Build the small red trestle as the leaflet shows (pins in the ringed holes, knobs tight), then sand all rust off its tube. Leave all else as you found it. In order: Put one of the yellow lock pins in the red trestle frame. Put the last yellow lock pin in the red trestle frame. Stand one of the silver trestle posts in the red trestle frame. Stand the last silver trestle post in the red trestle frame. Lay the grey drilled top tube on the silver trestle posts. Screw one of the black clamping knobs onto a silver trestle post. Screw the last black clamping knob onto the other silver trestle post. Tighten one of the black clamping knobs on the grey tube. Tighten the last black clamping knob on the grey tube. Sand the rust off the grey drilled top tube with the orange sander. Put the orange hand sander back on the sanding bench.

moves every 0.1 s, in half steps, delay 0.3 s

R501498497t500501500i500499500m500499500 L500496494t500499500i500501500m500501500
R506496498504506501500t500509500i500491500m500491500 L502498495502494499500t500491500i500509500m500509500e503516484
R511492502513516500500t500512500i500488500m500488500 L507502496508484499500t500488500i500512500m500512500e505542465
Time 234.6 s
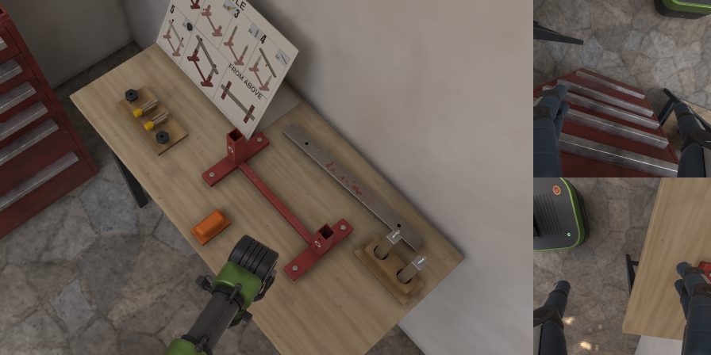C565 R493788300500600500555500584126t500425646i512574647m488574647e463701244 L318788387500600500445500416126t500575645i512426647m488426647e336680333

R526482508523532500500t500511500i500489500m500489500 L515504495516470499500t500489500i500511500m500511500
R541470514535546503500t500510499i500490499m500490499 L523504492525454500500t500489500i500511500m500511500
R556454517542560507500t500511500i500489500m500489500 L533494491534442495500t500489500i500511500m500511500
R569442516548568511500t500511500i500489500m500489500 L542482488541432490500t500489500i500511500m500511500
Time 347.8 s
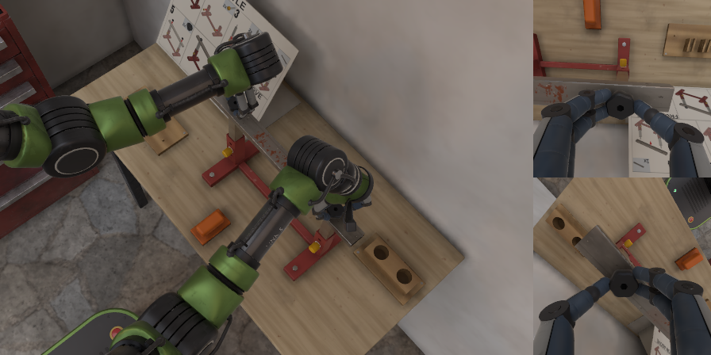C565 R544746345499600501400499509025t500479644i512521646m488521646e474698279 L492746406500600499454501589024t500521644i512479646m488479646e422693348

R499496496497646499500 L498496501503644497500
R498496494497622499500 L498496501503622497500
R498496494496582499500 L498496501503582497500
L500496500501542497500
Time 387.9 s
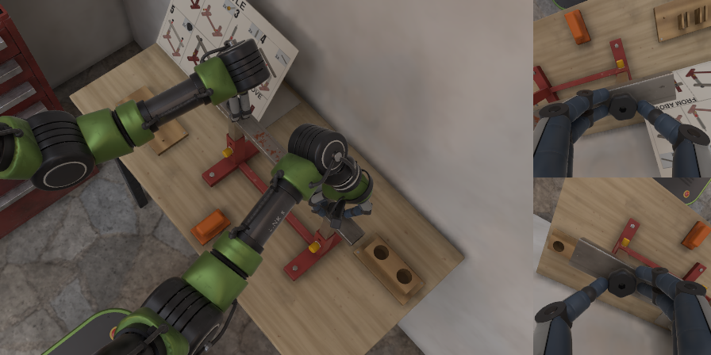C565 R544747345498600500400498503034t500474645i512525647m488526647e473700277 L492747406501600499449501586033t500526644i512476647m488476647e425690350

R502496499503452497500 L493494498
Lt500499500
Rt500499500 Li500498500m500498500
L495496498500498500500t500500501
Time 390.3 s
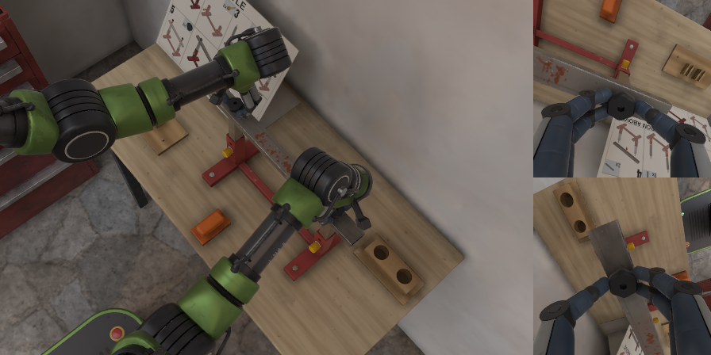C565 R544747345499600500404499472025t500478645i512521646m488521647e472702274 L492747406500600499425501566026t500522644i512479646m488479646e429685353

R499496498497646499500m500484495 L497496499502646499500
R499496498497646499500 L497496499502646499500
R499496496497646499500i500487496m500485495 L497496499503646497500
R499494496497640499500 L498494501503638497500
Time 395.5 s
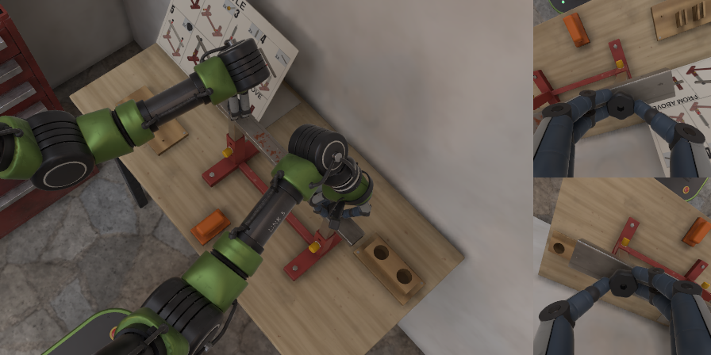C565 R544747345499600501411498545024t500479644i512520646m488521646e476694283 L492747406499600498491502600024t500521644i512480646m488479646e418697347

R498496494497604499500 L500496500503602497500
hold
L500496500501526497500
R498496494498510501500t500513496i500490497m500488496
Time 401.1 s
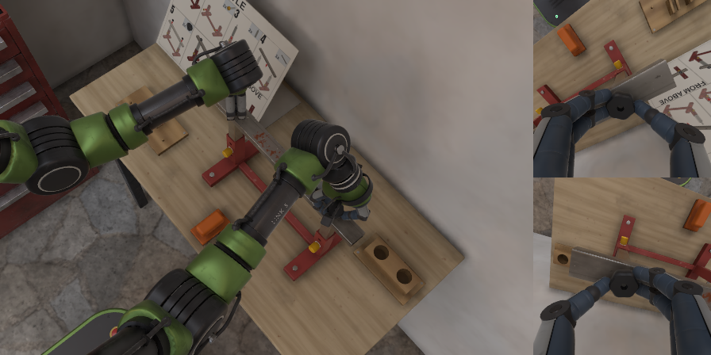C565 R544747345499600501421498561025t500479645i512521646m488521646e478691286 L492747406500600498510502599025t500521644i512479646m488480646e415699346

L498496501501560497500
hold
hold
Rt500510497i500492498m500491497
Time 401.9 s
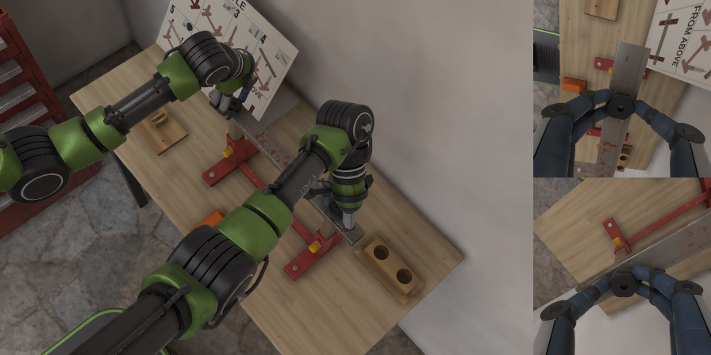C565 R544747345500600500474500597025t500479645i512521646m488522646e486679294 L492747406500600500567500574025t500522644i512479646m488480646e408703345

R497498499500466500500t500498500i500502500m500502500 L497496497500466500500t500502500i500498500m500498500
R497498499502418499500t500497500i500503500m500503500 L497498497500418500500t500502500i500498500m500497500
R497498497502378499500t500498500 L497498497500378500500i500498500m500498500
R498498494500358500500i500501500 L497498499502358499500
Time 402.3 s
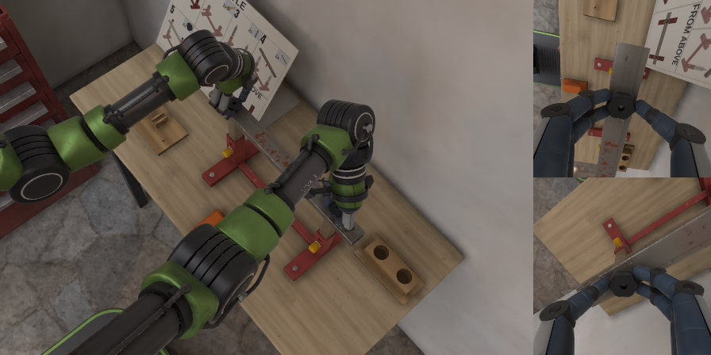C565 R544747345500600500473500596029t500477645i512523646m488523646e486678294 L492747406500600500567500574029t500524645i512478646m488478646e408703346

R498498494499350498500 L499496498504350501500
R499498496499348496500 L500496500504348501500t500500499
R499498496499348496500 L500496500503346501500
R499496496501348497500 L498496501503346501500
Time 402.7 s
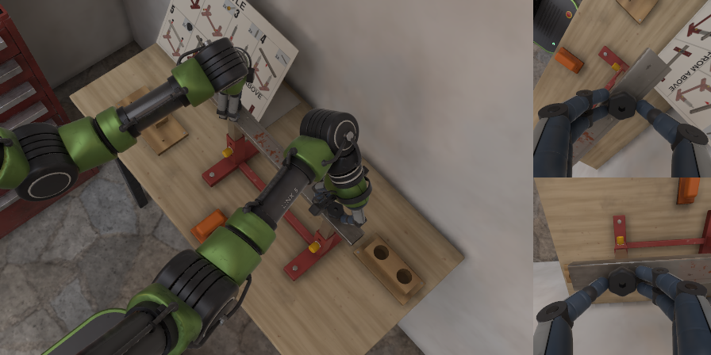C565 R544747346498600501419498558033t500475645i512525646m488526646e478691286 L491747406500600498506502600032t500525645i512476646m488476646e415699346

R499496496501348497500 L498496501503346501500t500499500
R499496498503354497500 L496496499501354504500
R502496499503392497500 L495494498501392504500
R502496499503436497500 L493494498
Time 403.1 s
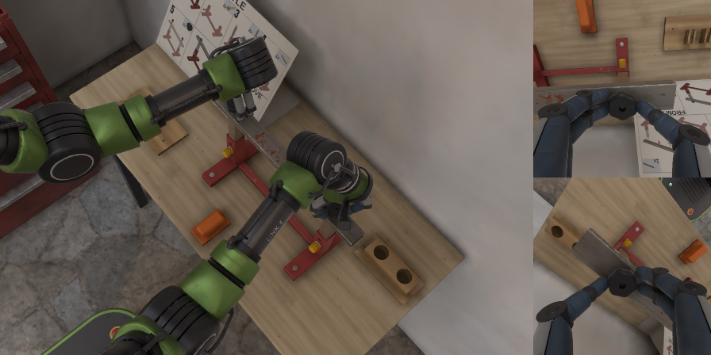C565 R544747345498600499402498481033t500475645i512525646m488526646e473701276 L492748406501600499431501573032t500526644i512476646m488476646e427687351

L493494498
R497498497t500499500i500501500
hold
hold
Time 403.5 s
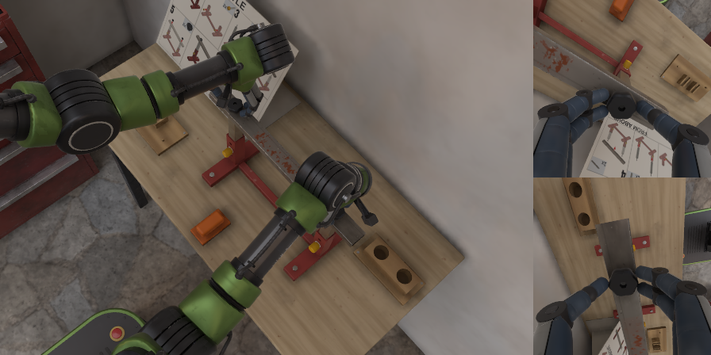C565 R544747346500600500421500439033t500475645i512525646m488526646e472703271 L492747406500600500406500534032t500525644i512476646m488476646e434677357

R497500499500504500500t500503500i500496500m500496500 L497498497500502500500t500498501i500504500m500503500
R499500498500506500500t500504500m500495500 L497498499500506500500t500497501
R497500499500510500500i500496500 L497498499500508500500i500504501m500504501
R497498499500516500500t500499500i500501500m500499500 L497498499500516500500i500502500m500501500
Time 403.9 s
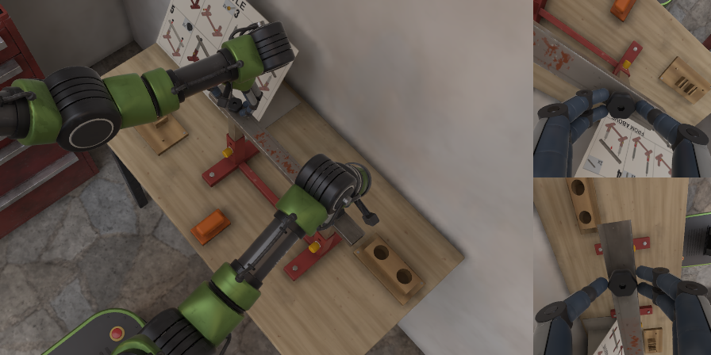C565 R544747345500600500421500438033t500474645i512525646m488525646e472703271 L491747406500600500406500533031t500525645i512476646m488477646e434677357

R497498497500550500500t500507498i500496499m500495499 L497500497499550498500t500491497i500507498m500506498
R497498497500588500500t500514495i500490497m500490497 L497500497499590498500t500483493i500512495m500511495
R497498499500620500500t500519493i500486496m500486495 L497498499500620500500t500483493i500513495m500512496
R497498499499636498500i500487496 L497498499502636499500t500483493i500514495m500513496
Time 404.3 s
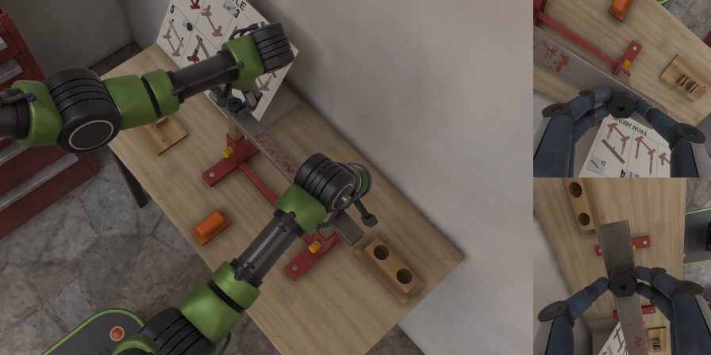C565 R544747345500600500416500446029t500476645i512522646m488522647e472703271 L492747406500600500409500542027t500523645i512478647m488479646e433679356

R499496498499642498500t500517494i500486496m500486496 L497496499502642499500i500515495
R499496498499646498500 L497496499502646499500t500483494m500513496
R499496498499646498500i500487496m500487496 L497496499502646499500
R499496498497646499500 L497496499504646499500
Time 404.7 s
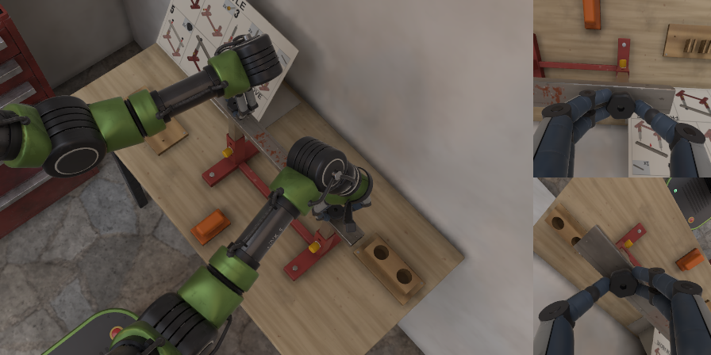C565 R544747345499600500400499509024t500478644i512520646m488520646e474699278 L492747406500600499454501589025t500522644i512479646m488480646e424692349

R499496498497646499500 L499496498504646499500
R499496496496638499500 L499496498503638497500
R498494494496604499500 L499496498503602497500
hold
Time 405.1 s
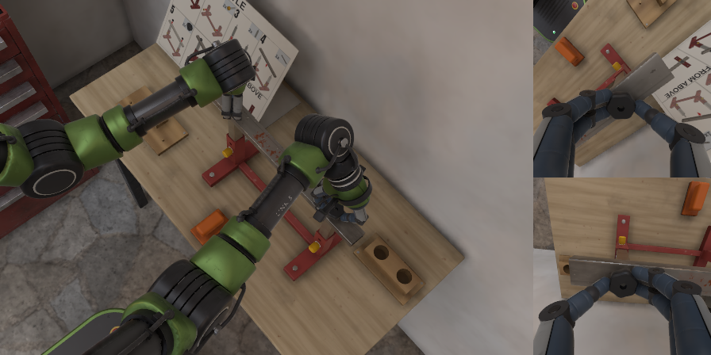C565 R544747345499600502434498575024t500479644i512520646m488520646e480688288 L492747406499600499529502596024t500522644i512480646m488480646e413700345

L499496498501528497500
R497498497502492499500 L497498497500492500500
hold
hold
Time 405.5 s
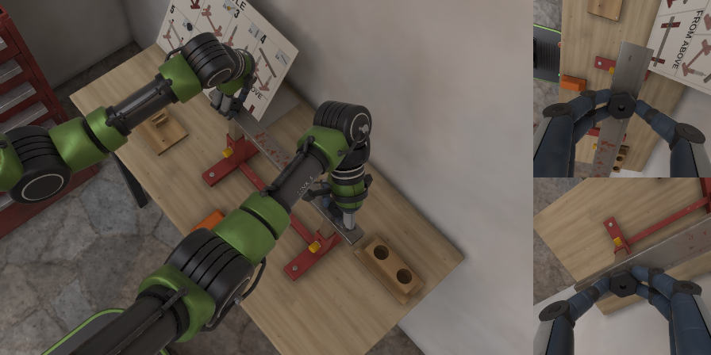C565 R544747345500600500472500596024t500479644i512520646m488520646e486679294 L492747406500600500566500575024t500522644i512480646m488481645e408703345

L497498499
hold
R499498498500498500500t500511496i500491497m500491497 L497498499500498500500t500488496i500509497m500508498
R499496496498492501500t500503499i500498499m500498499 L497496499499492498500t500497499i500502499m500502499
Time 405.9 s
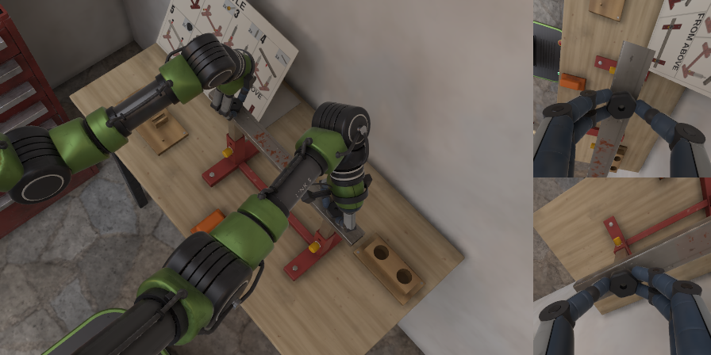C565 R544747345500600501466499594024t500479644i512520646m488520646e485681293 L492747406499600500561500579024t500522645i512480646m488481646e409703345

R499496496498476501500t500499500i500501500m500501500 L498496501499476498500t500501500i500499500m500499500
R499496498498440501500t500498500i500502500m500502500 L496496501499440498500t500502500i500498500m500498500
R499496498500406500500t500497500i500502500m500502500 L496498499500406500500t500502500i500497500m500498500
R499496498500380500500m500502500 L497496499502380499500t500502500i500498500
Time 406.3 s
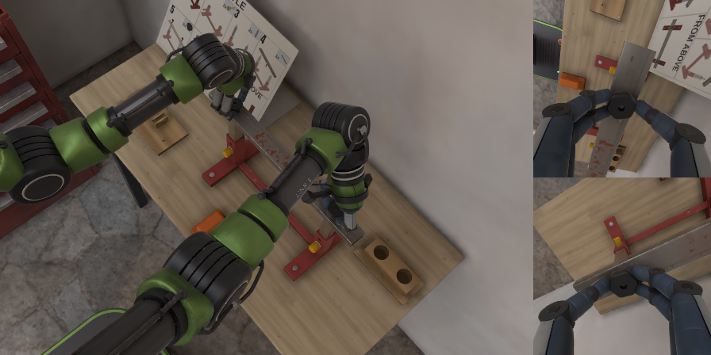C565 R544747345500600500463500593027t500478644i512522646m488522646e484682293 L492747406500600500558500581027t500523645i512479646m488479646e409702345

R499498496499368498500 L499496498503368501500
R499498496499364498500i500501500m500502500 L500496500503364501500
R499498496499362498500t500499501i500502500 L500496500503362501500t500499500
R499498496501362497500 L498496501503362501500t500499500i500498500m500499500
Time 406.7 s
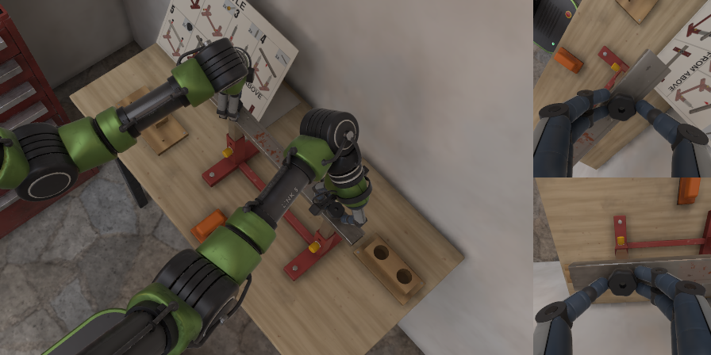C565 R544747346499600500420499560031t500475644i512523646m488524646e478691286 L491747406500600499508501600032t500526645i512477646m488477646e415699346

R499496496501362497500m500501500 L497496499503362501500
R499496498503362497500t500499500 L497496499501362502500t500501500m500498500
R499496498503374497500 L495496498501374502500
R502496499503410497500 L496494499501410504500
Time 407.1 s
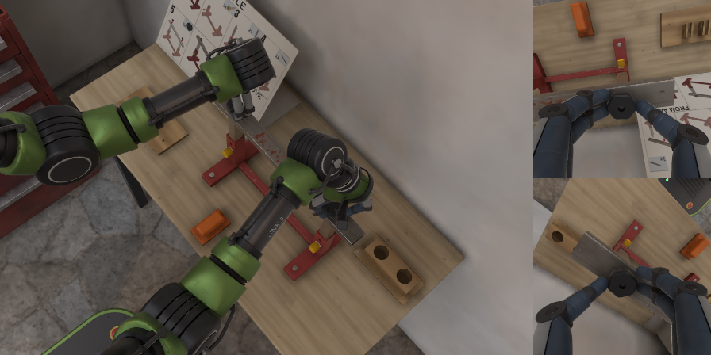C565 R544747346498600499400498491034t500474645i512525646m488525646e473700277 L492747406501600499439501579032t500525645i512475646m488477646e426689350

hold
Ri500501500 L496496499501478502500
hold
L495498498m500499500
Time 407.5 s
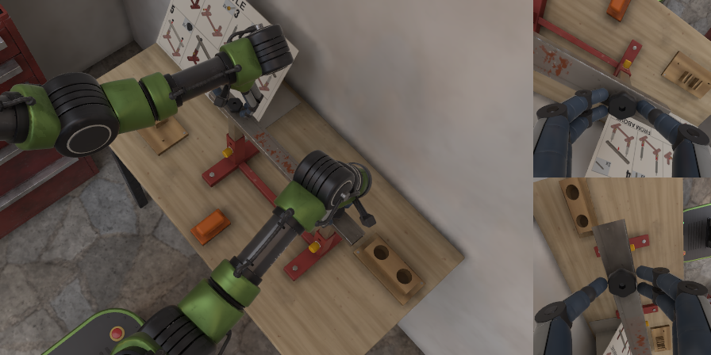C565 R544747346500600500420500440035t500473645i512525646m488526647e472703271 L492747406500600500407500536034t500526645i512475646m488475646e434678357

Li500499500
L495498498500502500500t500496501i500504501m500504501
L497498497500504500500
L497498497500508500500i500505500
L497498497499510498500t500499499i500502499m500501499
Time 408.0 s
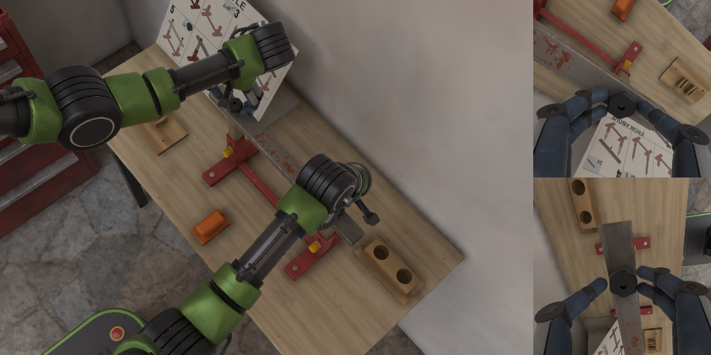C565 R544747346500600500421500438035t500473645i512526646m488526647e472703271 L492747406500600500406500533034t500526645i512475646m488475646e434677357

L497498497499522498500t500491497i500506498m500506498
L497498499499558498500t500485494i500511496m500510496
L497496499500596500500t500481493i500514496m500513496
L497496497500624500500i500514495
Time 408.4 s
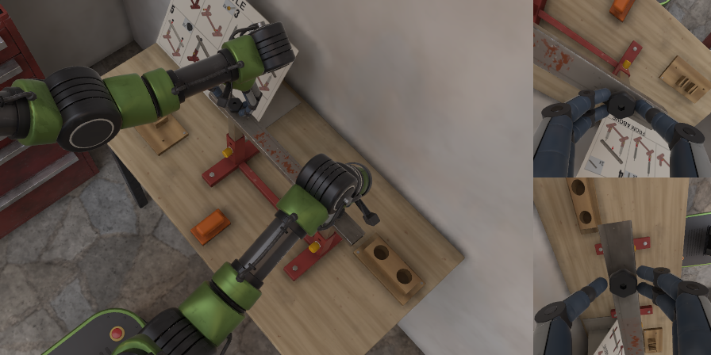C565 R544747346500600500421500438035t500473645i512526646m488526647e472703271 L492747406500600500407500536029t500524645i512478647m488478647e433678356

L497496497503630501500i500516495
L497496497503610501500i500515495
L497498497500496500500
hold
